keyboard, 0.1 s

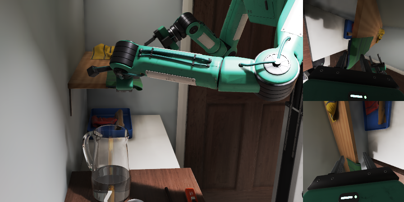R -13 220 1361, -79 60 -8, 60 80 7, 60. L -85 260 1043, -10 52 85, -5 -85 52, 42. Base. Camera 618, 1 30 96, 100 -2 0

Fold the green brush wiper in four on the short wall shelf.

L> r1 x4
